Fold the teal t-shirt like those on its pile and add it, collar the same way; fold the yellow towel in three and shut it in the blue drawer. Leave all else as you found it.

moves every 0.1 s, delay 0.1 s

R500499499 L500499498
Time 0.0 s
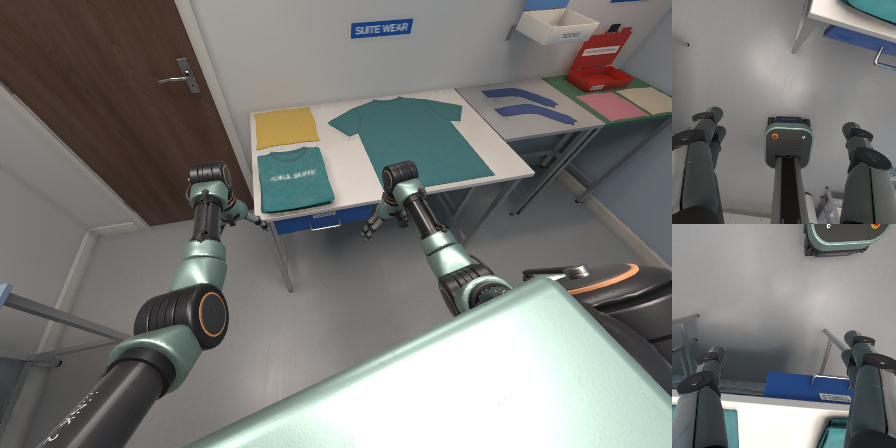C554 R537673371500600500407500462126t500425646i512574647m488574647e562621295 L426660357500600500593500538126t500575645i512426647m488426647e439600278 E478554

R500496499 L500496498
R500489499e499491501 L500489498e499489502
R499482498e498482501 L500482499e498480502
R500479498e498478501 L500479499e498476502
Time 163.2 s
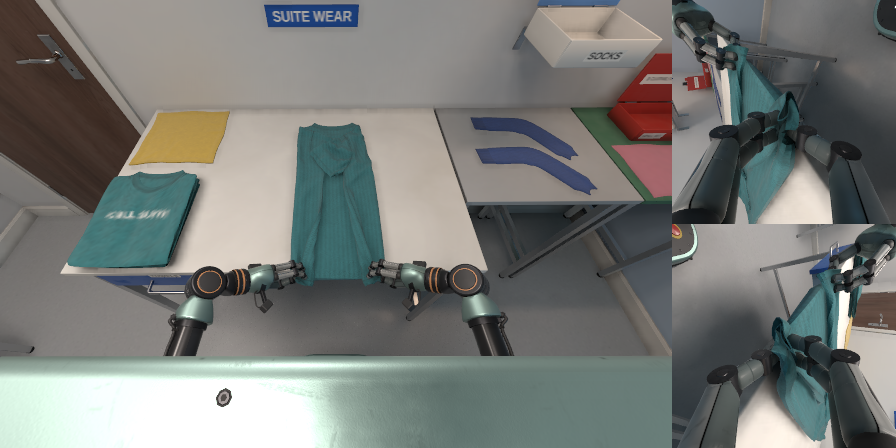C558 R523667314424557530447418523004t500491643i512511646m488514647e571626218 L471667314576557531447582478003t500509643i512491645m488488646e422626217 E500558

R500490489496503502500 L500490491496497498500
R500489488495503502500 L500488489496497498500
R500488489495504502500 L500488489495496497500i500509496
R500486488494504503500i500490496 L500487489494496497500
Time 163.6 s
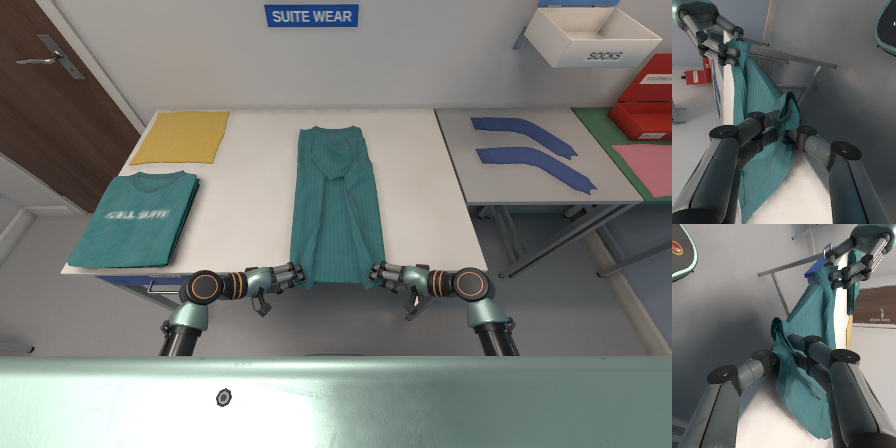C558 R523663310423557529451418530004t500491643i512511646m488514647e574624214 L471663310576557531451582470003t500509643i512491645m488488646e421624213 E500558

R500485488494504503500 L500486488493496497500
R500484488493505503500 L500484488493495497500
R500483489493505503500 L500483488493495496500
R501482489492505504500 L500481489492495496500
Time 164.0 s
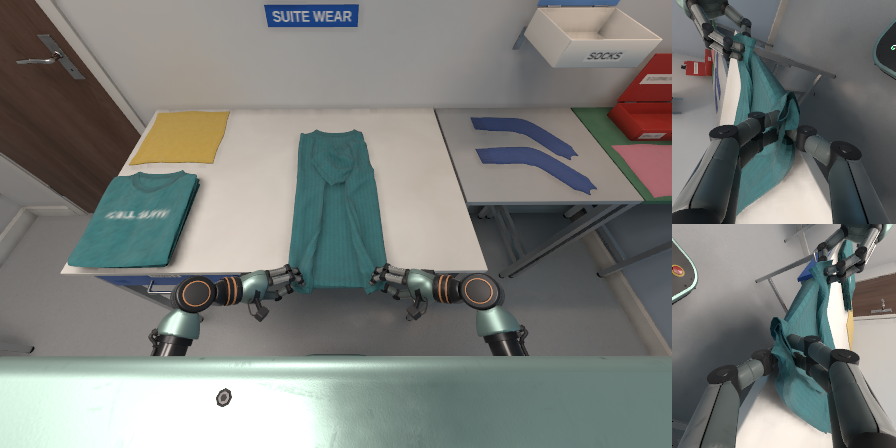C558 R523656305423557529457420543003t500491643i512510646m488513647e578621209 L471656305577557530458580457002t500509643i512491645m488488646e416621208 E500558

R501481490491505504500 L500480490491495496500
R500480490491505504500m500487495 L500480491491495496500
R500478490490505504500 L500479490491495496500
R500477490490505504500 L500477490490495496500
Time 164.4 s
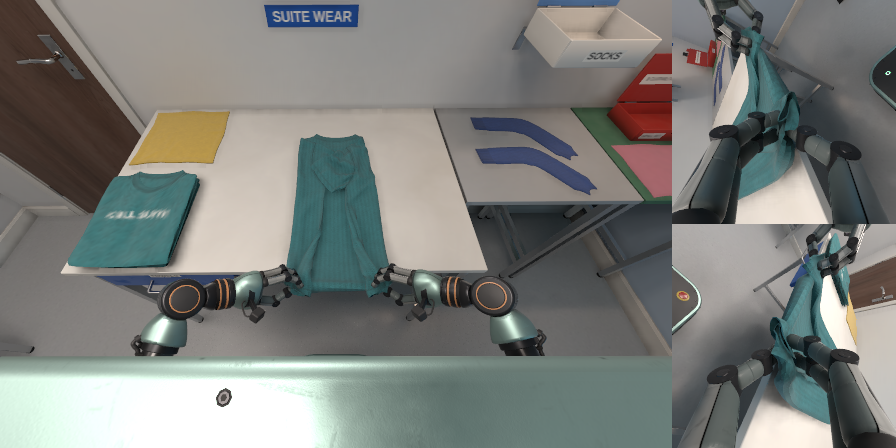C558 R523649301422556528465424554003t500491643i512510646m488513647e584618207 L471649301578556529465576446002t500509643i512491645m488488646e412619206 E500558

R500477492490505504500 L500477491489495495500
R500477493490505504500 L500477493490495495500
R500477495489506504500 L500477495490495496500
R500477496489506504500 L500477496489495496500
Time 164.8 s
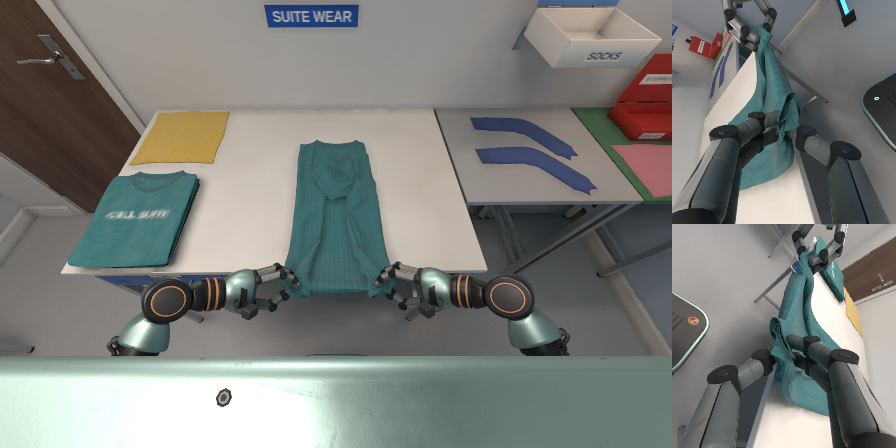C558 R523638297421556525475433569003t500491643i512510646m488513647e596612208 L471638297579555526476568431002t500509643i512491645m488489646e400614207 E500558

R500476499489505504500 L500477499489495496500
R500477502489505504500 L500477502489495497500
R500477505489506503500 L499477505489494497500
R500477507489506502500 L499478508489494497500
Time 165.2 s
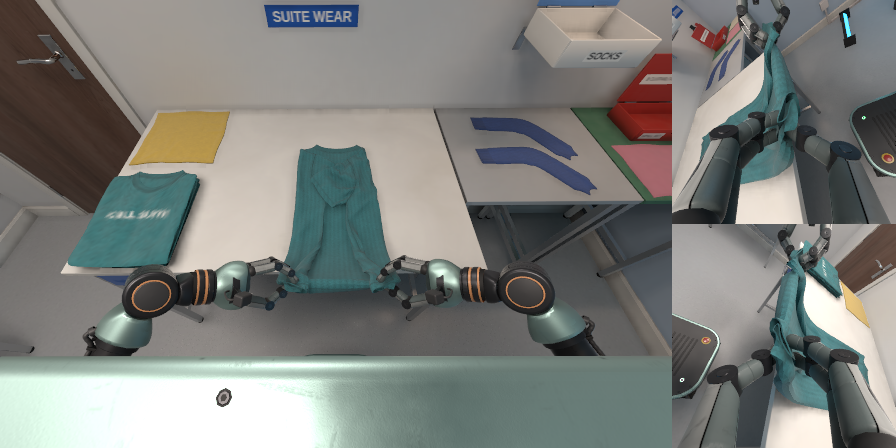C558 R523628297420555522485444582002t500491643i512510645m488512646e606607216 L471628297580556523485556418002t500509643i512491645m488489646e391611215 E500558

R500478509489505502500i500491496 L499479510489495497500
R500480510489505503500 L500480511489495497500
R500481510490505502500 L500481511490495497500
R500484510491505502500t500511495 L500483509491495498500
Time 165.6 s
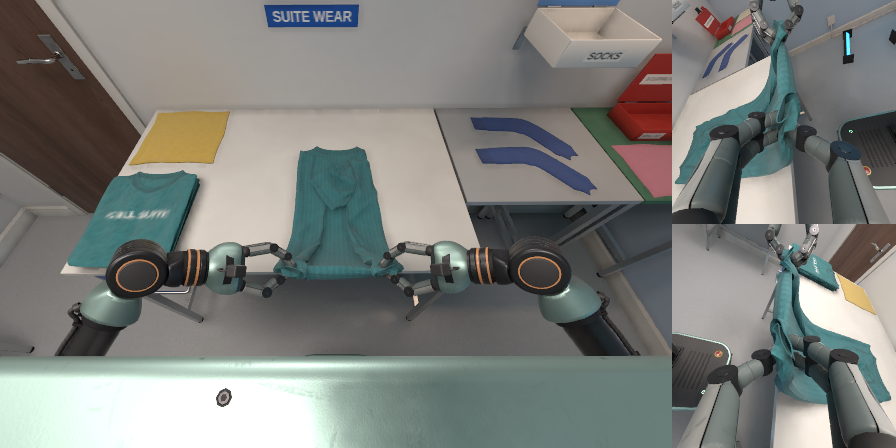C558 R523619301420556520493459591002t500491643i512509645m488512646e609608226 L471619302580556520494542409002t500509643i512491645m488489646e388613225 E500558

R500485511492505502500 L500485509492495499500
R500486512492505501500 L500486510492495499500
R500487513493504501500 L500487512493496499500
R499489513493504501500 L500489514493497499500
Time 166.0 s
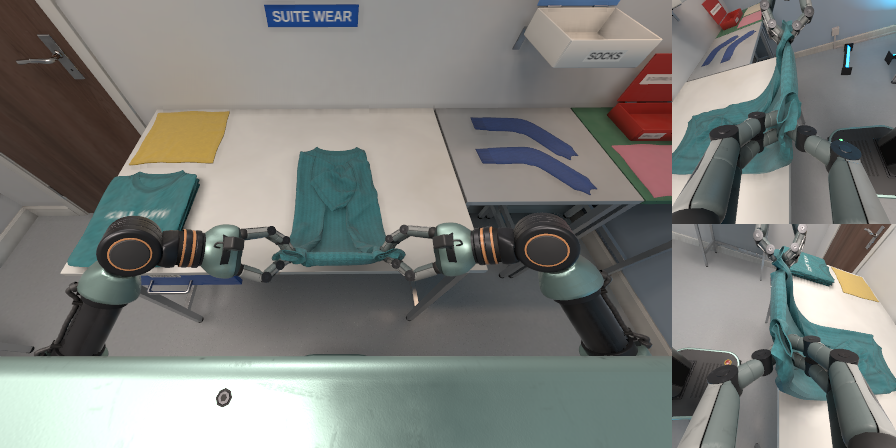C558 R523613306420557519500469595002t500492643i512509645m488512646e606611232 L471613306580557519500532405001t500509643i512491645m488489646e390615232 E500558

R500491513494503501500 L500490513494497499500
R500492513494503501500 L500491512494496499500
R500493511495503500500 L500493511495497499500m500511496
R500493509496503500500 L500494510496498499500
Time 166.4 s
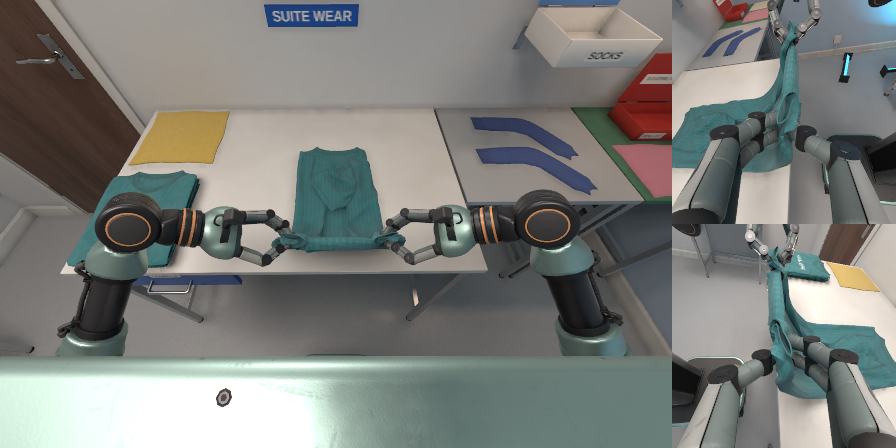C558 R523609312420557517506479598002t500492643i512509645m488512646e598618242 L471609312580557518506521402001t500509643i512492645m488489646e398620243 E500558

R500494508497502500500 L500494508497498500500
R500497504498501500500 L500496504t500489495
hold
L499499498500500500500
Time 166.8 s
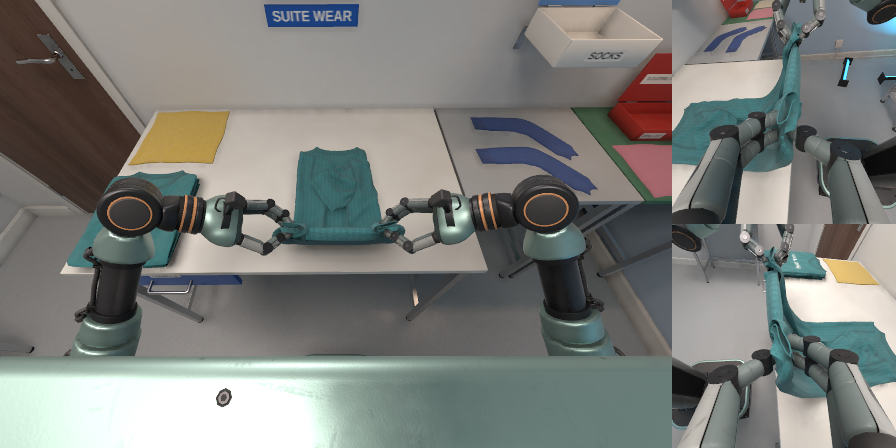C558 R523607315420558516508483598002t500492643i512509645m488512646e595619246 L472607315580558517508517402001t500509643i512492645m488489646e401621246 E500558

hold
Lm500511495
hold
hold
hold
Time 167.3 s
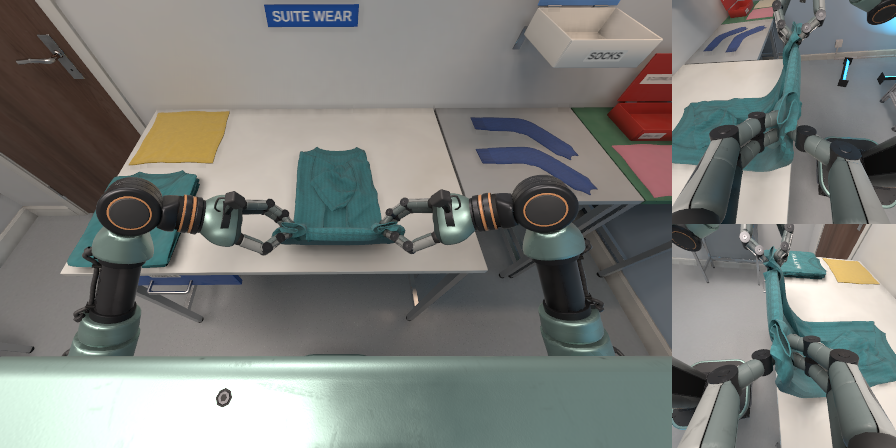C558 R523608315420558516508483598002t500492643i512509645m488512646e595619246 L471607315580558517508517402001t500509643i512491645m488489646e400621246 E500558

L500499499
hold
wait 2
B502500500
B509500500
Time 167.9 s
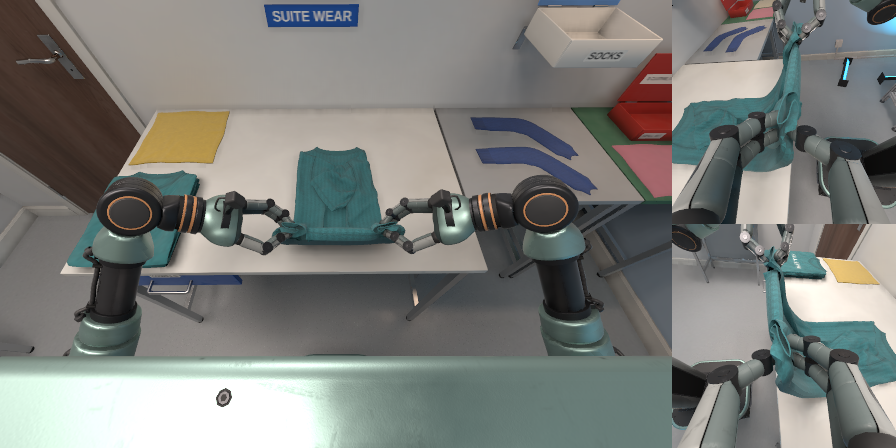C558 R523608315420558516508483598002t500492643i512509645m488512646e595619246 L471607315580558517508517402001t500509643i512491645m488489646e400621246 E500558

R500499500 B520500501
B533500501
B544501501
B553501501
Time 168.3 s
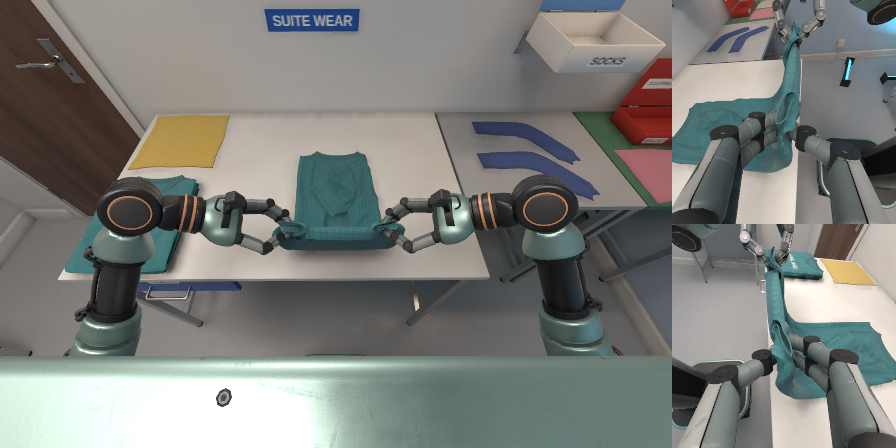C558 R523607316420558517508483598002t500492643i512509645m488512646e595619248 L471607316580558517508518402001t500509643i512491645m488489646e400621249 E500558

B559501501
B562501501
B563501502
B563501502
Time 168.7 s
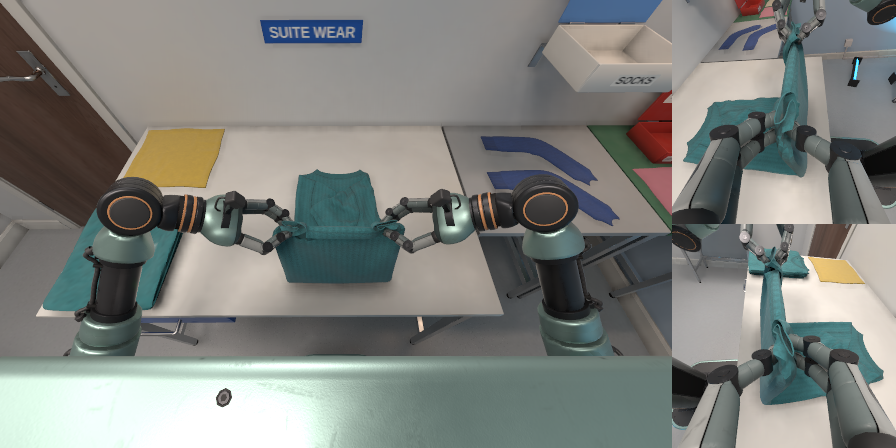C558 R523607316420558516508483598002t500492643i512509645m488512646e595619250 L471607315580558517508517402001t500509643i512491645m488489646e400621250 E500558

B559501501
B554500501
B546500501
B535500501
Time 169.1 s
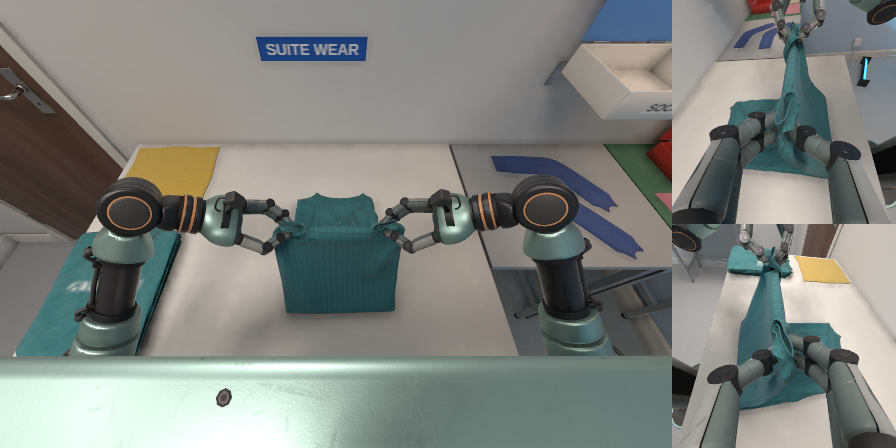C558 R523607315420558516508483598002t500492643i512509645m488512646e595619245 L472607315580558517508517402001t500509643i512491645m488489646e400621246 E500558

B525501500
B513500500
hold
hold
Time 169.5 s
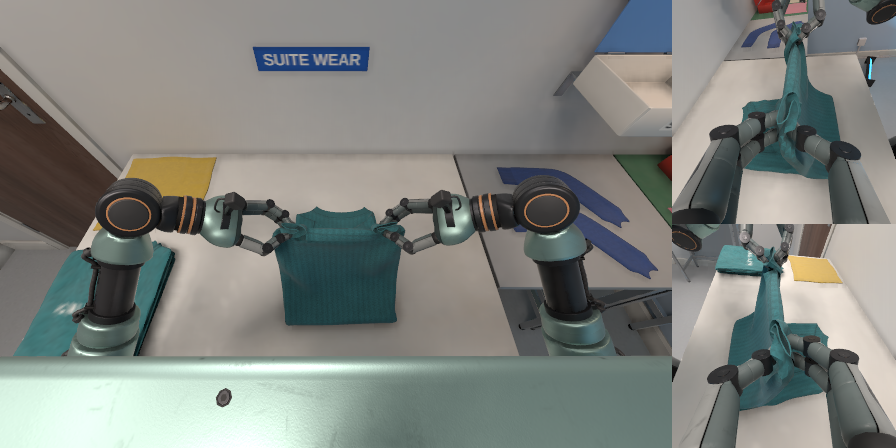C558 R523607315420558516508483598002t500492643i512509645m488512646e596619244 L472607314580558517508517402001t500509643i512491645m488489646e400621245 E500558

hold
hold
hold
hold
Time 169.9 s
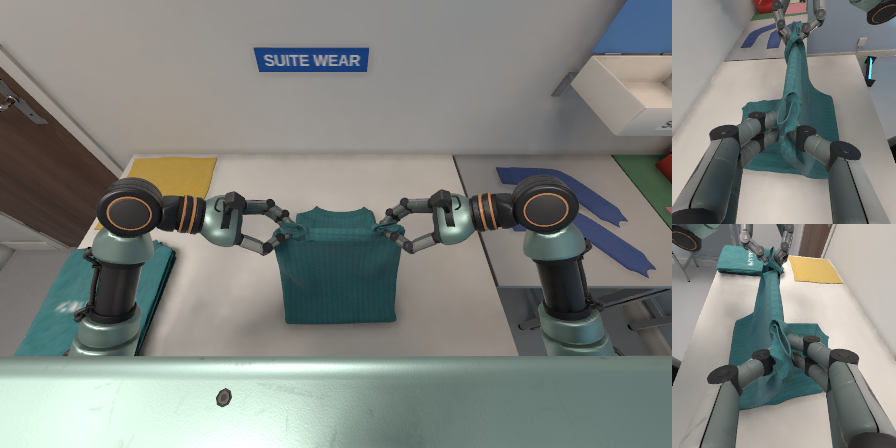C558 R523607316420558517508483598002t500492643i512509645m488512646e595619247 L471607315580558517508517402001t500509643i512491645m488489646e400621247 E500558

hold
hold
hold
hold
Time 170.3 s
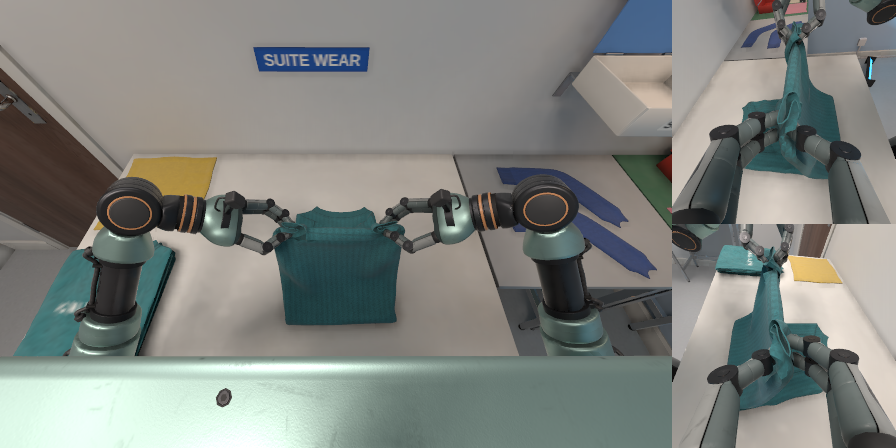C558 R523607316420558516508483598002t500492643i512509645m488512646e595619246 L471607315580558517508517402001t500509643i512491645m488489646e400621246 E500558

hold
R500501502498501500500 L500501502498499500500
R501502504496502501500 L501502505496498499500
R501503507495504501500 L501503507495497499500
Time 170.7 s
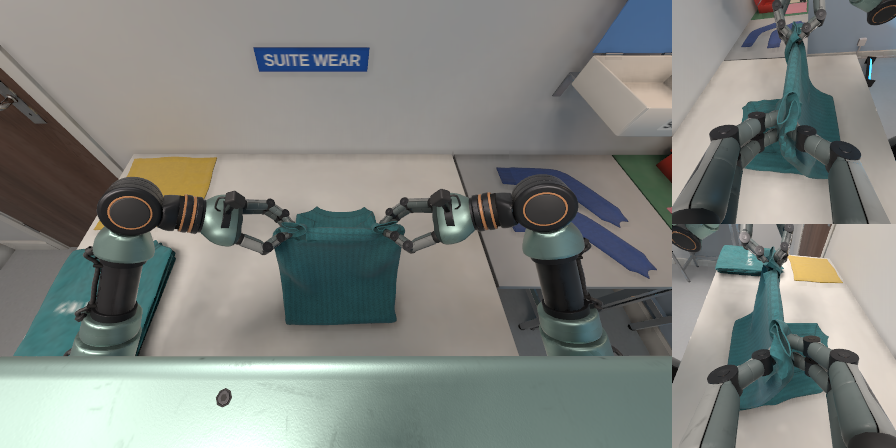C558 R523608316420558516509485598002t500492643i512509645m488512646e594620247 L472608316580558517509515402001t500509643i512491645m488489646e403622248 E500558

R501504508494504501500 L501504508494496499500
R502505508493504501500 L501505509493496499500
R502506509492505501500 L501506510492496499500
R502507511492506502500 L501506511492495498500
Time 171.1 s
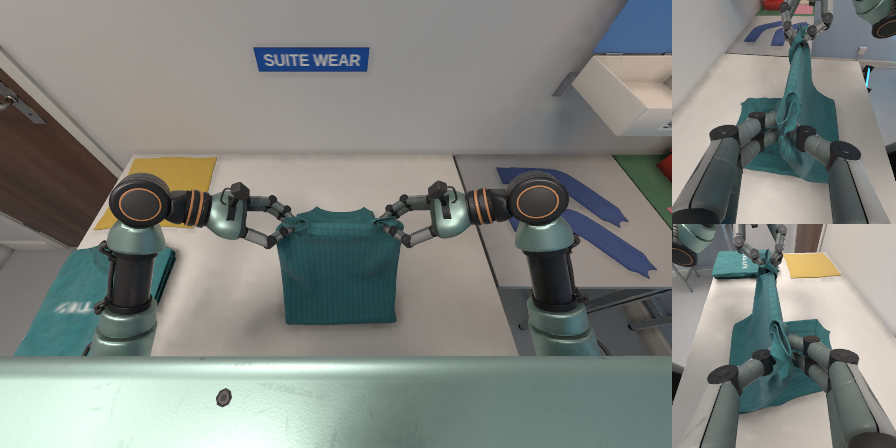C558 R523610320420558515514494599002t500492643i512509645m488512646e591621249 L472610320580558515514507401001t500509643i512491645m488489646e407624250 E500558

R501507512491506502500 L501507512491494498500
R501508512490507502500 L500509513490494498500
R501509512490507501500 L500509513490494498500
R501510513489507502500 L500510514489493498500
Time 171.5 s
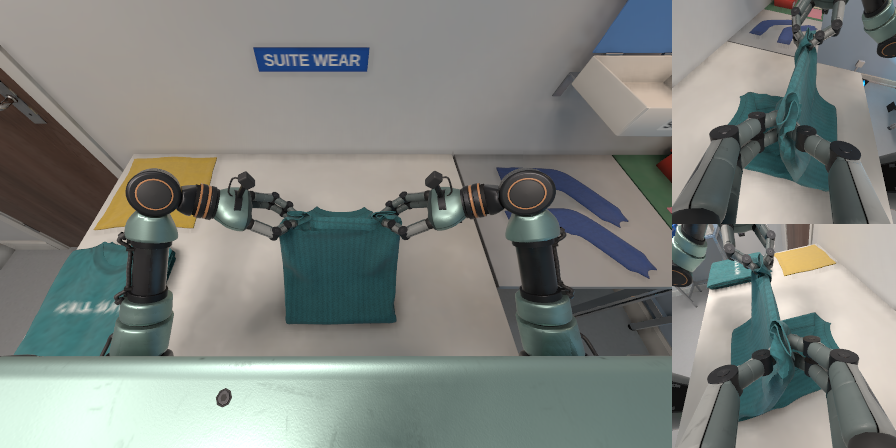C558 R524613325419557515523508597002t500492643i512509645m488512646e587622251 L473613325581558514522492403001t500509643i512492645m488489646e413625253 E500558

R501511513489507502500 L500511514489493498500
R501512513489508502500 L500512514489493499500
R500512514489508501500 L500512514488493499500
R500513515488507501500 L500513514488493498500
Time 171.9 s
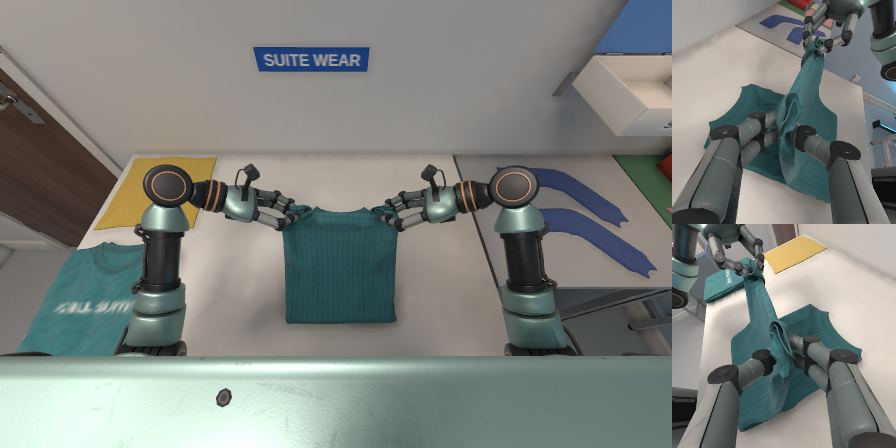C558 R524619332419557514534527590001t500492643i512509645m488512646e580624255 L473619332581558512532473409001t500508643i512492645m488490646e418626258 E500558

R500514514488507501500t500511495m500488495 L499514515488493498500
R499515515487507502500 L499515515488493499500
R499516514488507502500 L499515514488493499500
R500516514488507501500 L499516514488492499500
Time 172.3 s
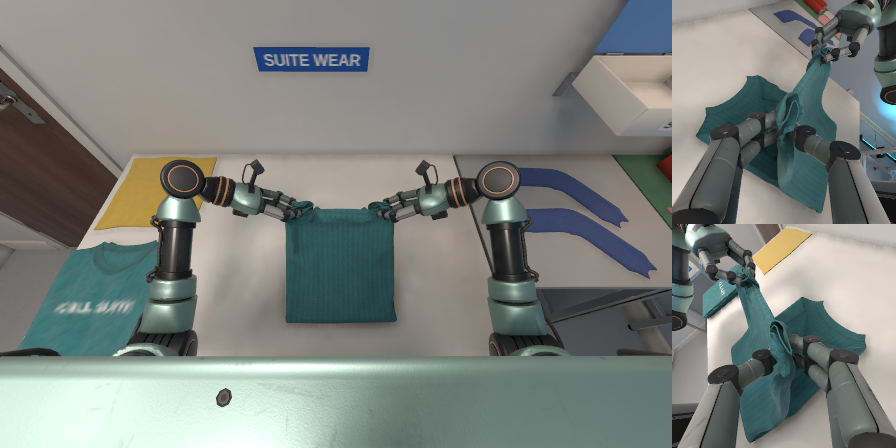C558 R524625338419558511541542581001t500492643i512509645m488512646e577624259 L473625338581557509539458418001t500508643i512492645m488490646e421625261 E500558

R500516514488508501500i500490496 L499517514487492499500
R499516513488508501500 L499516513488493499500
R499517512488507501500 L499517513488493499500
R499517511488507501500 L499517512488493499500
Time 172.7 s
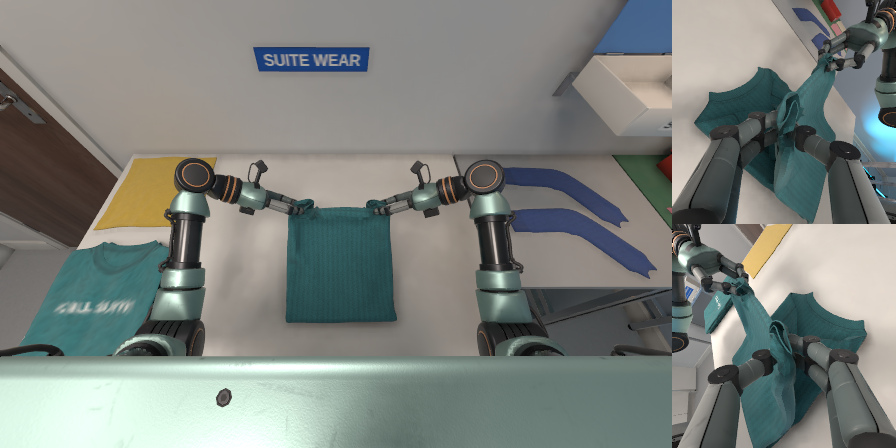C558 R524633344419558509548557567001t500492643i512509645m488512646e573624263 L472633345581558507546443432001t500508643i512492645m488490646e423624265 E500558

R500517511488507501500 L499517511488493499500
R500517510488506501500 L499516509489493499500
R500516509489506501500 L499516509489494499500
R500516508489506501500 L499516509489494500500
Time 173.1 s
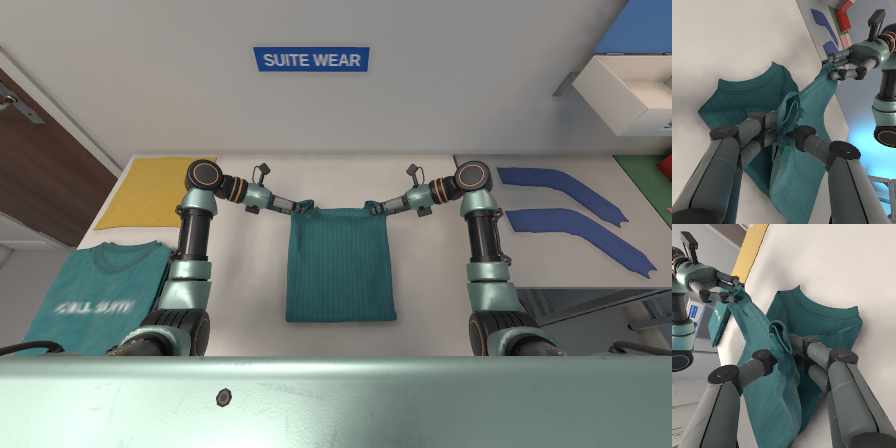C558 R523641349418557506552569550001t500492643i512509645m488512646e570623267 L472641350582557505551431449001t500508643i512492645m488490646e425623269 E500558

R500515508490506500500 L499515508489495500500
R500514508490505500500 L500515507490495499500i500509497
R500514507490505501500 L500514506491495499500
R500513506492505501500 L500513505492495500500
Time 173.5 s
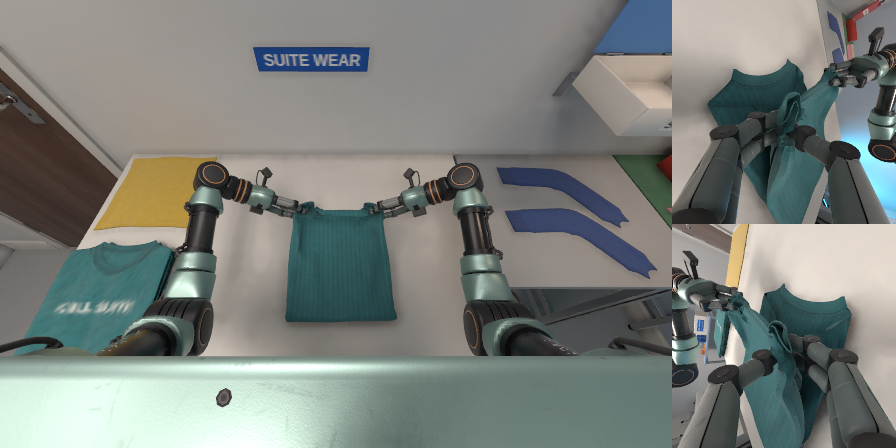C558 R523648353418557504555577534001t500492643i512509645m488512646e568621271 L472648354582557502554423465000t500508643i512492645m488490646e426621273 E500558

R500512504493504500500 L499512505492496500500
R500511503493503500500 L499511504493496500500t500489495m500511496
R499510503493503500500 L500510503494497500500
R500508503495503500500 L500508503495497500500
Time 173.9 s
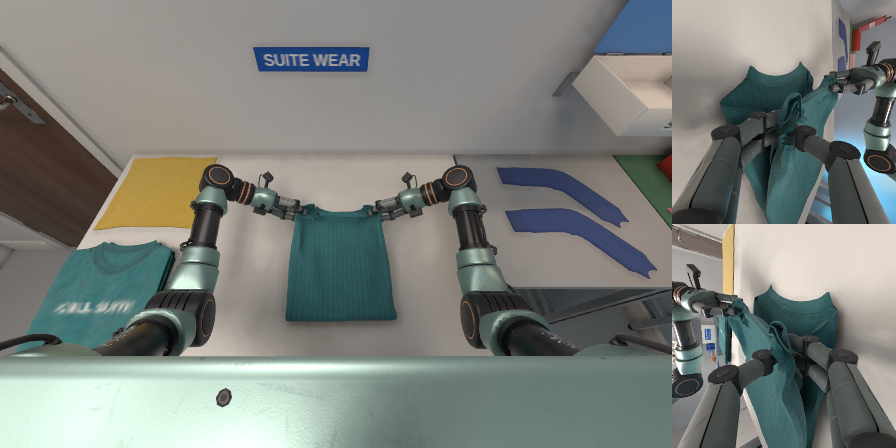C558 R523654356417556502555581521001t500492643i512509645m488512646e567620275 L472654356583556500555419478000t500508643i512492645m488490646e427620276 E500558

R500506502496503500500 L499506502496497500500i500509496
R500503500 L499503500
L500500500499500500500
L500499499
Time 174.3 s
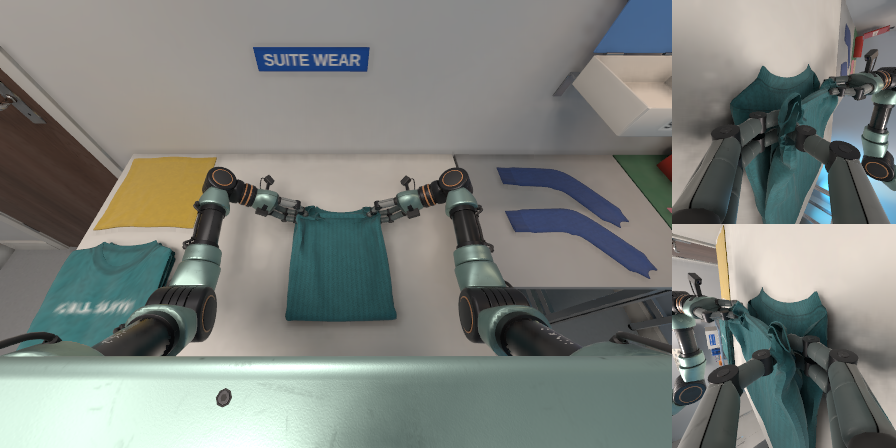C558 R523657357417556501556582513001t500492643i512509645m488512646e566619276 L472657357583556500556418485000t500508643i512492645m488490646e427619278 E500558

hold
hold
hold
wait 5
R500501500499501501500 L500501500499499499500
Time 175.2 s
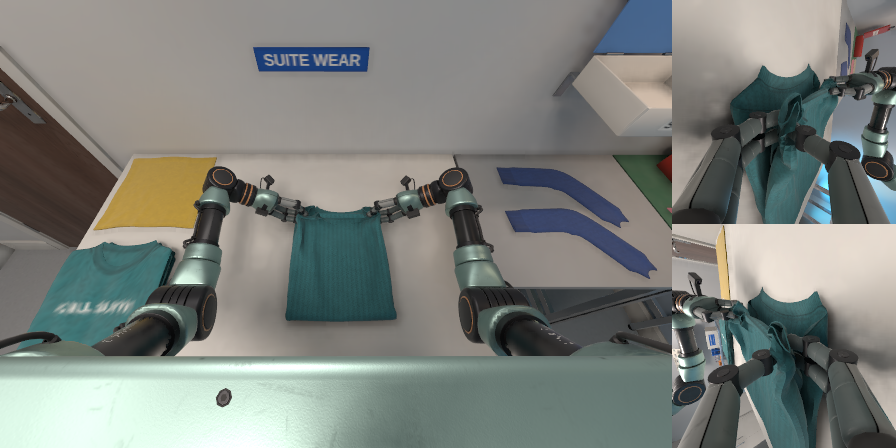C558 R523657357417556501556582514001t500492643i512509645m488512646e566619276 L472657357583556499556418485000t500508643i512492645m488490646e427619278 E500558

R500503501497502501500 L500503501497498499500
R501504502496502501500 L499504502496497499500
R500505503496503501500 L500505502496497499500
R500506503495503501500 L500506502496497500500
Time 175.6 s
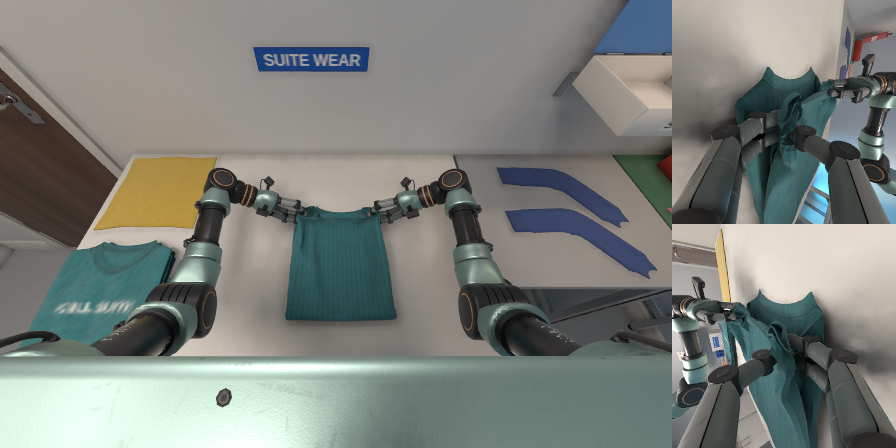C558 R523659358417555501555583508001t500492643i512509645m488512646e566619278 L472659358584555499555417491000t500508643i512492645m488490646e427618279 E500558

R500506502495503501500 L500505502496497500500
R500504502496503500500 L499504502496497499500
R500503501497502500500 L500504501497498499500
L500502500498499500500
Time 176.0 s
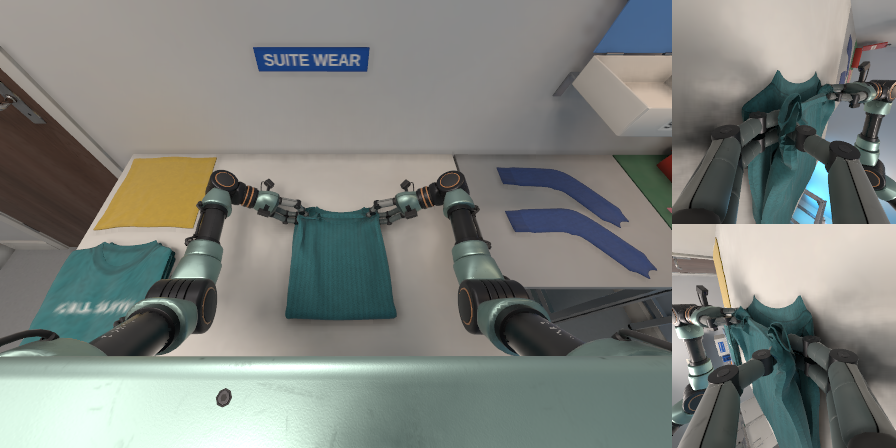C558 R523661359416554501554584500001t500492643i512509645m488511646e566617280 L472661359584554499554416498000t500508643i512492645m488490646e427617281 E500558

R500500500500501500500
hold
hold
hold
R499498499 L501498499
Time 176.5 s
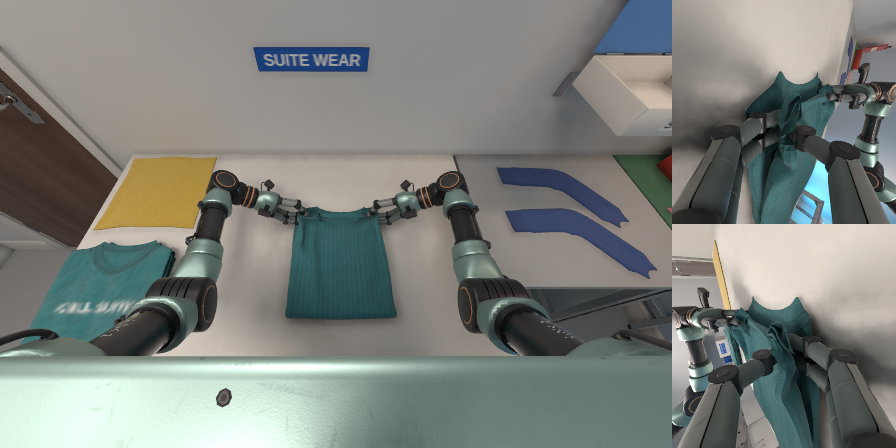C558 R523662359416554501554584499001t500492643i512509645m488511646e566617280 L472662360584554499554416500000t500508643i512492645m488490646e428617281 E500558

R497497499t500510496i500491497 L503497499t500490496i500508497m500510496
R497496499t500506498i500494498m500492497 L503496499t500494497i500505498m500507497
R497496499t500497501i500502500m500499499 L503496499t500502500i500497500m500499499
R498496499t500491502i500507500m500504500 L502496499t500508502i500492501m500494501
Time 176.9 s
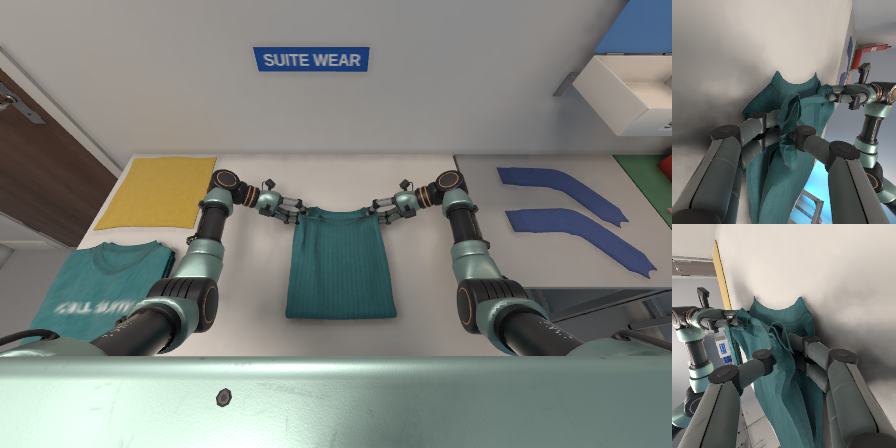C558 R522661359416554501554584499002t500491644i512510646m488512646e565617280 L473661359584554499554416499001t500509644i512492646m488490646e428617281 E500558

R498496499i500506501 L501496499t500508502
Rt500489501i500509500m500508500 L501497499t500511502i500490501m500491501
R499497499t500494500i500505500m500505500 L501497499t500505500i500495500m500495500
Rt500494500i500506500m500506500 Lt500506500i500494500m500494500
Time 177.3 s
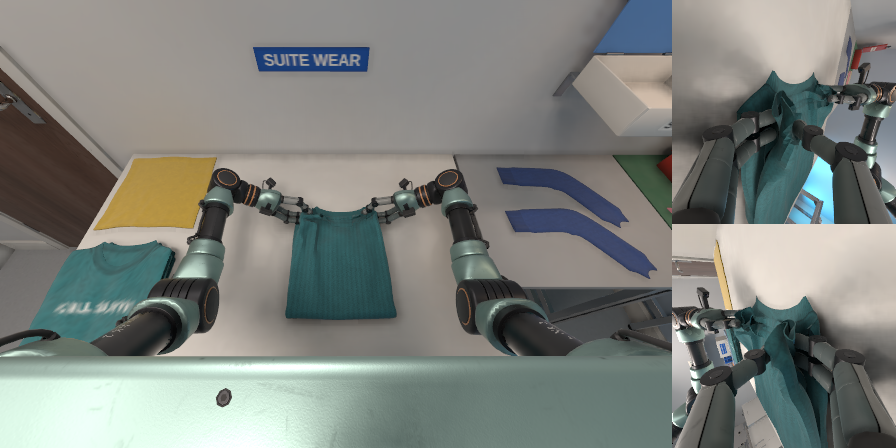C558 R522660359416554501554584499019t500481645i512517646m488517646e565617280 L473660359584554499554416500019t500519646i512483647m488483647e428617281 E500558

L500498499
hold
R500498499t500497500i500504500m500504500 Lt500503500i500496500m500496500
Rm500505501 Lm500497500
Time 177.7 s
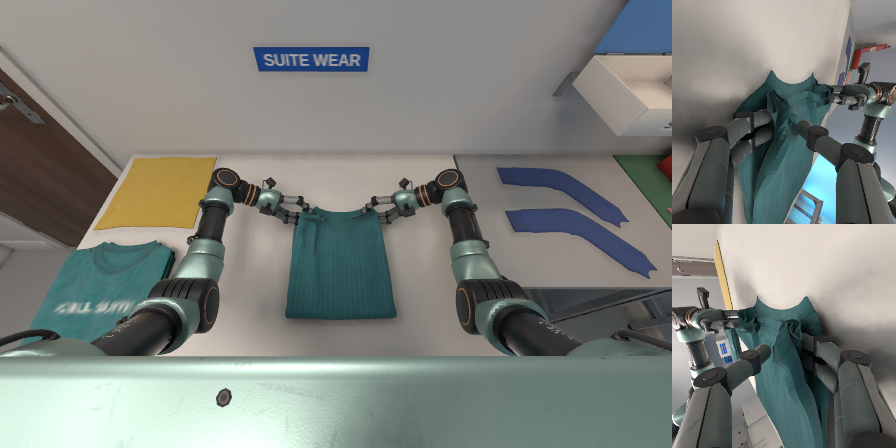C558 R522659359416554501554584499027t500477645i512521646m488521646e565617280 L473659359584554499554416500028t500523645i512478647m488478647e428617281 E500558

Rm500505501 Lt500502500
Rm500504501
Rt500499500m500504500 Lt500501500i500499500m500498500
R503500499i500501500 L497499499t500501500
R506500499t500499500i500502500m500504500 L494499499t500501500i500499500m500497500
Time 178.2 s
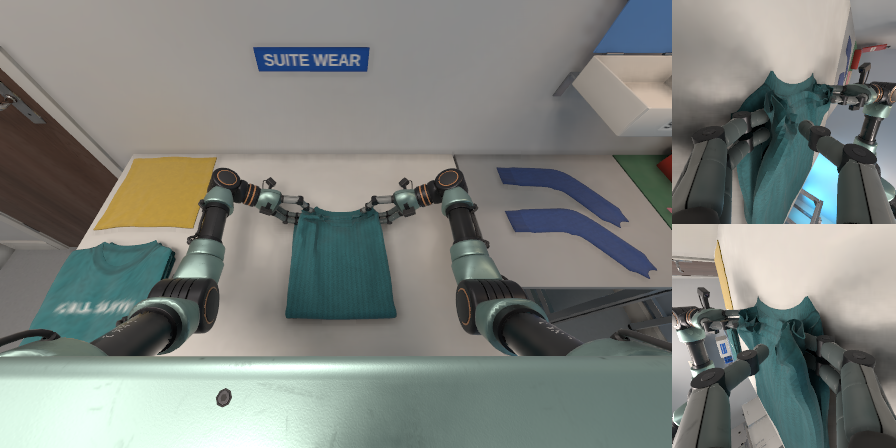C558 R522659359416554501554584499032t500475645i512524646m488524647e565618280 L473659360584554499554416500032t500525645i512476647m488476647e428617281 E500558

R509499499 L490499499t500501500
R512499499t500499500m500501500 L488499499t500501500i500499500
R514499499m500499500 L487499499t500501500
R513499499 L487499499m500500499
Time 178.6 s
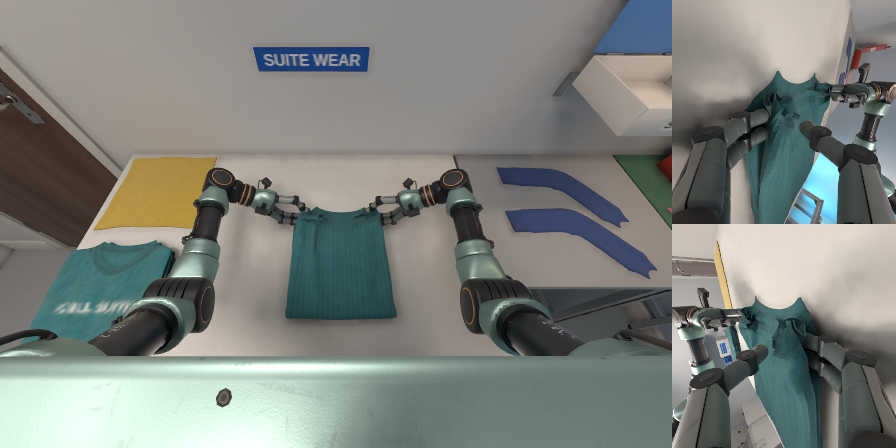C558 R525660359416554501554584499035t500474645i512525646m488527647e568617280 L470659360584554499554416499035t500526645i512475647m488474647e426617281 E500558

R512499499 L488499499m500501500
R511499499m500499500 L489499499
R511498499 L489498499
R511498498 L489498499
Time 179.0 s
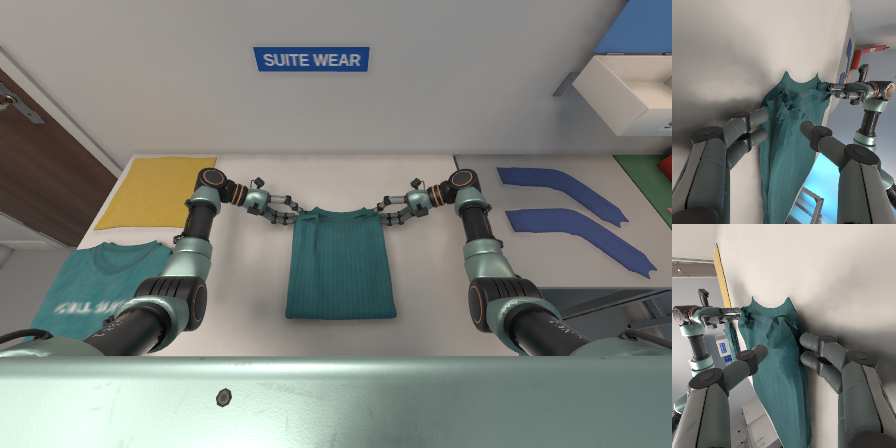C558 R531660359416554501554584499035t500473645i512525646m488526647e571616280 L464659360584554499554416499035t500527645i512475647m488474647e422616281 E500558

R511498498 L489498499
R509497498 L490497498
R508495499 L491496498
R508494499 L492495498
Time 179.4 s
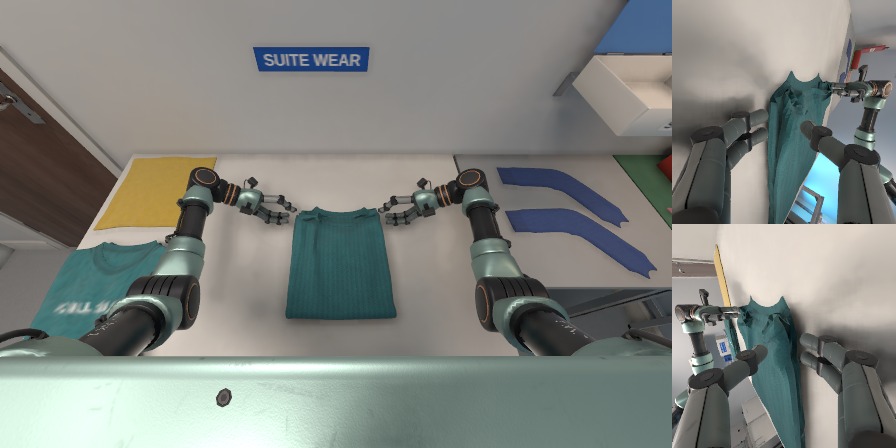C558 R536659359416554501554584499035t500473645i512525646m488526647e574615280 L459659360584554499554416499035t500527645i512475647m488475647e419615281 E500558

R508492498 L493492498
R507489496 L494489496
R506486495 L494486495
R505484495 L494484495
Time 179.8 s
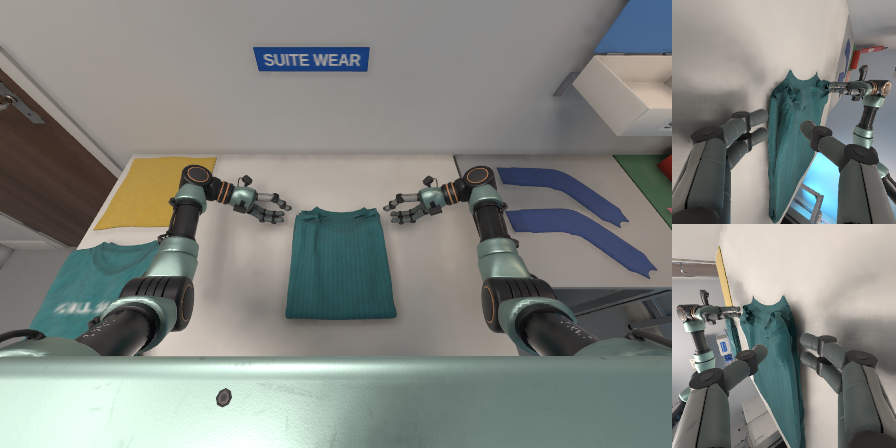C558 R539655358416554501554584499035t500473645i512525646m488526647e577615278 L456655359584554499554416500035t500527645i512475647m488475647e417615280 E500558

R505482495 L495482495
R504483495 L496482495
R502489496 L497488497
R501495498
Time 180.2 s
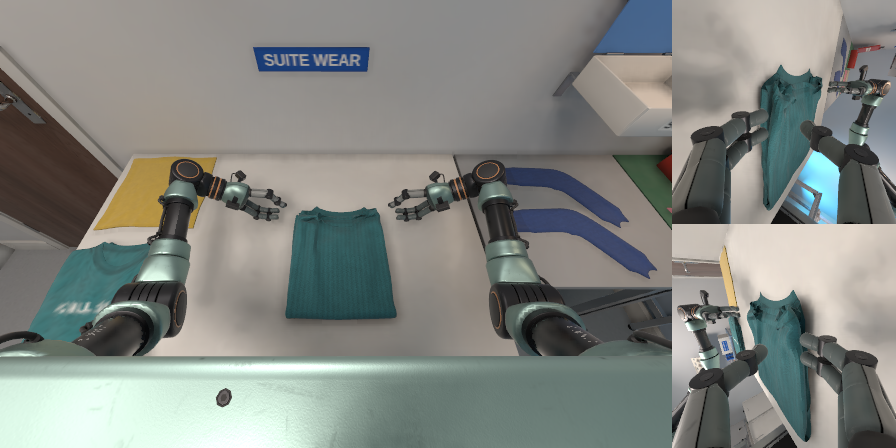C558 R541648357416554501554584499035t500473645i512525646m488526647e579616277 L454648357584555499555416500035t500527645i512475647m488475647e414616278 E500558

hold
hold
hold
B497506500
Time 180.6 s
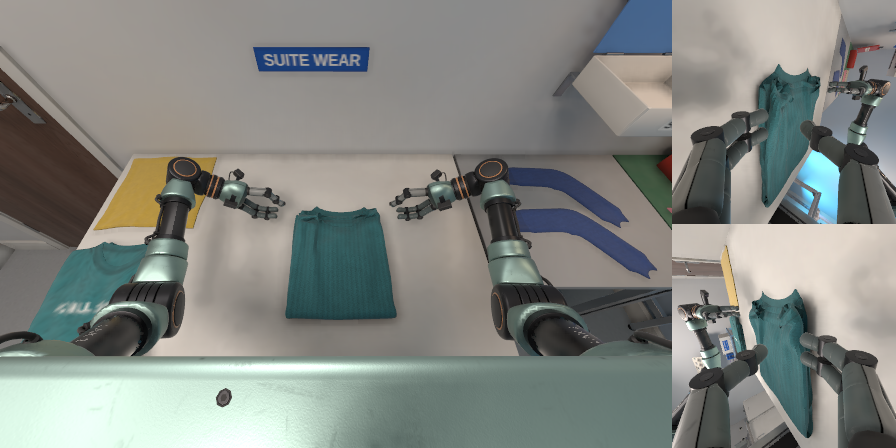C558 R541648356416554501554584499035t500473645i512525646m488526647e579616277 L454648357584554499554416500035t500527645i512475647m488475647e414616278 E500558

L500499498 B492517500
B486529500
B481540500
B478548500
